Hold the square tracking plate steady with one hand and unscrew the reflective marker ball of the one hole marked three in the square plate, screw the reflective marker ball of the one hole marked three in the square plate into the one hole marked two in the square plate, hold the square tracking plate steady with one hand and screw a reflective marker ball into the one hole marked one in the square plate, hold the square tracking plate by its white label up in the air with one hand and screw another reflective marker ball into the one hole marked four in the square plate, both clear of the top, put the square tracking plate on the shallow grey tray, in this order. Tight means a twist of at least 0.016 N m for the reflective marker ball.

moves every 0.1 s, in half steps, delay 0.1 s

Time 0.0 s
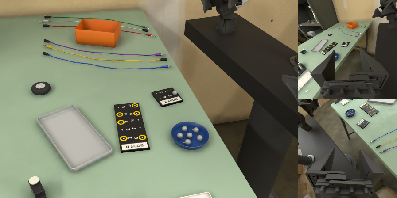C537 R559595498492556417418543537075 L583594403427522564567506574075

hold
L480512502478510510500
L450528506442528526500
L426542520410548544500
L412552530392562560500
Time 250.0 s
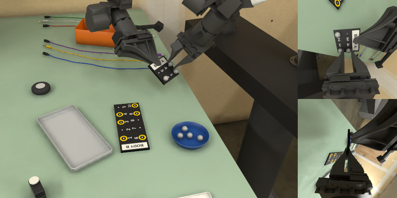C537 R514615448548547426529412463005 L524618447462586533419452533024

L528522492558348432500
L530526492562344428500
L528518496562344430500
L520508500564342432500
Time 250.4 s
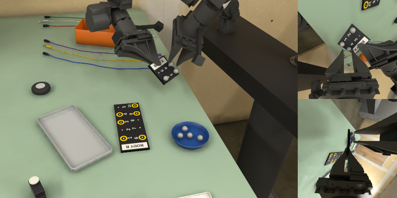C537 R514615448548547426529412463005 L525619447463587533408473471024

L518506508564344434500
L514506514564346434500
L508506518566348436500
L500510520566348438500
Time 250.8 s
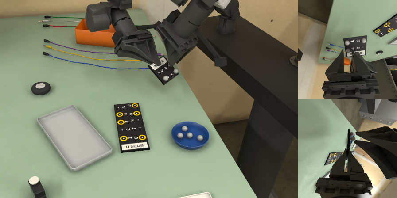C537 R514615448548547426529412463005 L525619447463587533447509416024

L492510520568350440497
L484494520572350444500
L478480520574350448500
L480480516576350446500
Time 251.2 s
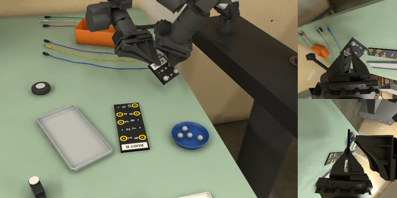C537 R514615448548547426529412463005 L524619447462586534514541410021

L478476514574350446500
L476470512574354450500
L476468510568362454497
L486476510554392464500
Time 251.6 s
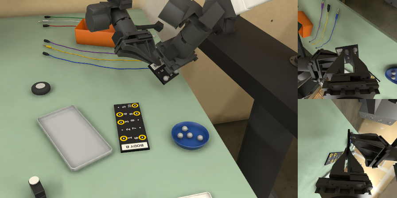C537 R514615448548547426529412463005 L524621448463587533574549454018

L496484510538424474497
L498490510524454486500
L502500508510480492497
L508506502492522504500
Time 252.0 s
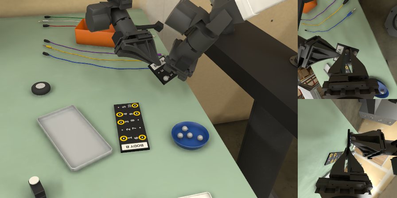C537 R514615448548547426530412463005 L523621449463586534588544485013

L518514496474562514497
L522518492456600528500
L522520488444626538500
L520522486436644544500
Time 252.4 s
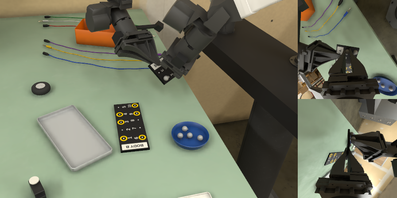C537 R514615448548547426529412463005 L524621449463587534574549454013

L518520482432652548500
L514520482430656550500
L510520480430656550500
L504518482430656552500
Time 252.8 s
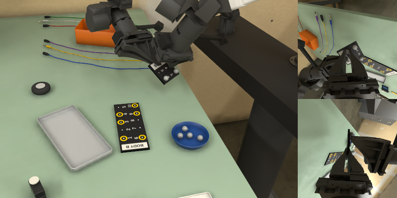C537 R514615448548547426529412463005 L524620448463587533506538408013

L498514484430654552500
L490500486430654558500
L482486490430652564500
L478480494430652566500
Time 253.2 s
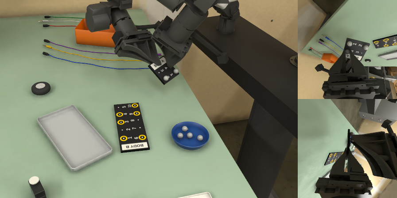C537 R514615448548547426530412463005 L523621448462587533447509416013

L478476498430652568500
L478474502430652568500
L478474506430652568500
L478472510430652568500
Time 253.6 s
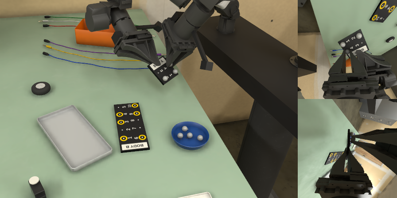C537 R514615448548547426530412463005 L523621448462587533409471470013

L480472514432652568500
L484472516434650566500
L488474516440640562500
L494478508454612548500
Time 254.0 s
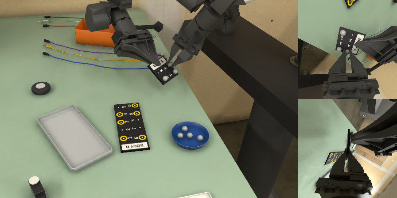C537 R514615448548547426530412463005 L522621448462587532423451540013

L500484502470578532500
L500484498
hold
hold
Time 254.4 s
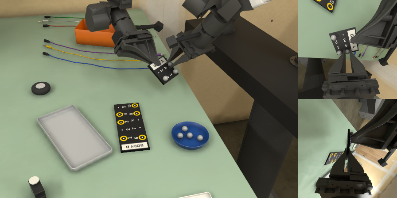C537 R514615448548547426530412463005 L522621448462587533445451567013

L514480502520468486508
L526480504538422468500
L532492498552380448500
L530502494560352436503
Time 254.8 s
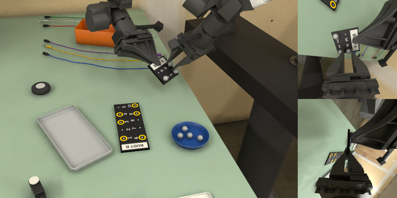C537 R514615448548547426530412463005 L524620448463587533429450550021

L528512494564338430500
L530524496566332424500
L534528498570330420500
L528518500570328422500
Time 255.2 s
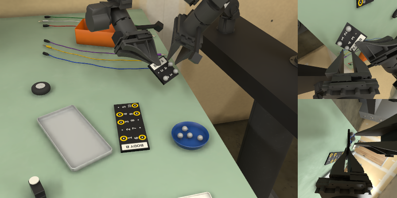C537 R514615448548547426530412463005 L524619448463587533408469477024

L520506506572330426500
L512502514572330428500
L506502520574332430500
L500502522574334432497
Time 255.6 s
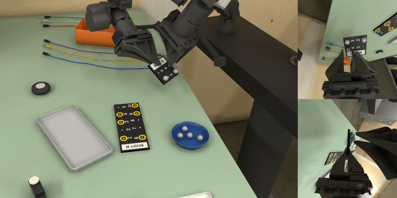C537 R514615448548547426530412463005 L525618447462586533448510415024

L490492522578336436500
L482480522582336440500
L476482520584336442500
L478484516584338440500
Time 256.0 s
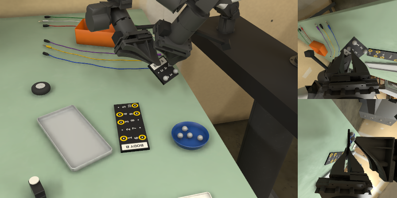C537 R514615448548547426530412463005 L523619448461586533523544413021

L478478516582342444500
L474468514576350450497
L482470510560382462500
L492478508542418474497
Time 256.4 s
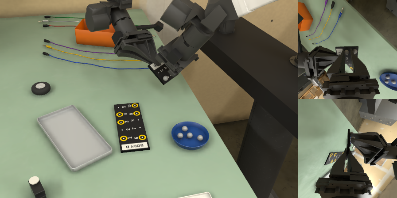C537 R514615448548547426530412463005 L523621449462586533580549465018

L496490506526450484500
L498496504512478492497
L508504500494520504500
L518514494474560514497
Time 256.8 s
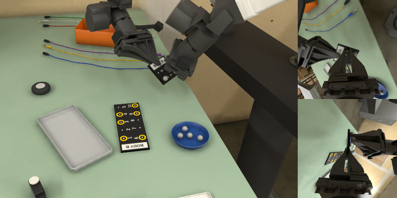C537 R514615448548547426530412463005 L523621449462586534587546481013

L522518492456598528500
L524520490442626536500
L520522486434642544500
L516520482430652548500
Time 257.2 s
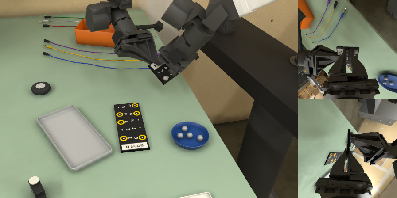C537 R514615448548547426530412463005 L524621449462586534563550440013

L510518480428654552500
L506518480428656552500
L500514482428656552500
L494510484428654554500
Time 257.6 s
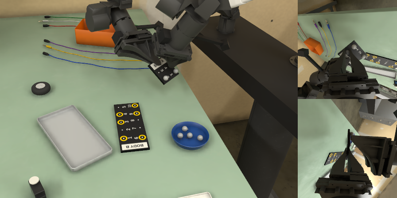C537 R514615448548547426530412463005 L524621448462587533488530405013

L486496488428652560500
L478484494430652566500
L476478498430652568500
L474474502430652568500
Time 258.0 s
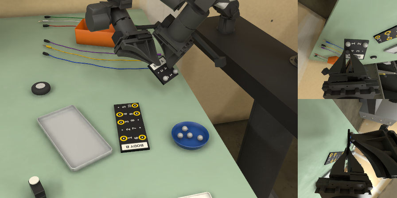C537 R514615448548547426531412463005 L523621448462587532433498426013

L476472506430654570500
L476470510430654568500
L476468514430654568500
L478468518432652568500
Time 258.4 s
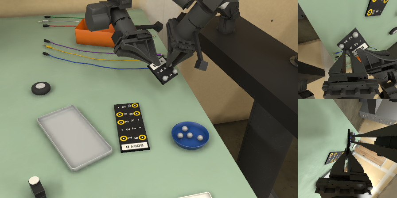C537 R514615448547547426531412463005 L522621447461587532408463489013

L484470520434650566500
L488472520440640562500
L494478514454610548500
L500482506472576532500
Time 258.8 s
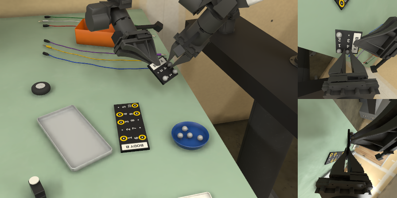C537 R514615448548547426530412463005 L522621448461586532432449553013

L502484502
L502484502494528512500
hold
hold
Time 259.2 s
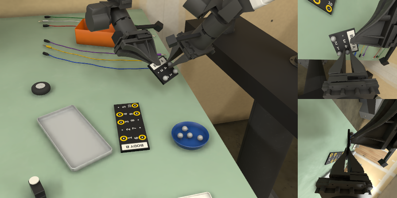C537 R514615448548547426530412463005 L522621447460586532447450568013

L518488506518472484508
L530492506532434466500
L536500504546398450500
L534506500552372442503
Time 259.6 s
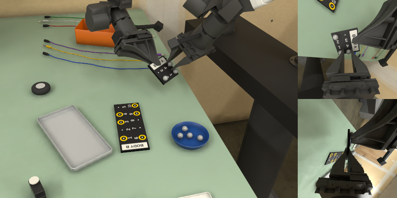C537 R514615448548547426530412463005 L523620448462586533428450547024

L530514498558356436500
L530524494562348430500
L530524494564346428500
L528516498564344430500
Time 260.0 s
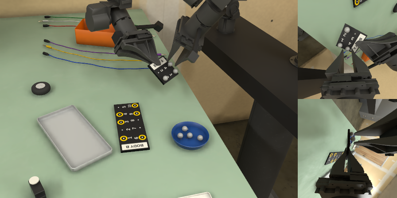C537 R514615448548547426530412463005 L524620448462587533407464489024

L520508502564344432500
L518506508566346434500
L514506514566348434500
L508506516568348436500
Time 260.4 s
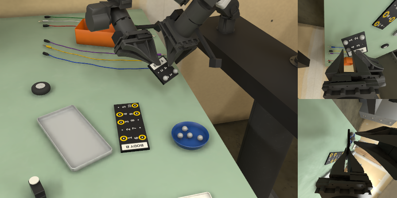C537 R514615448548547426530412463005 L525619447462587533433499426024

L498510518568348438500
L490510520570348440497
L482494520574350444500
L478478522576350448500
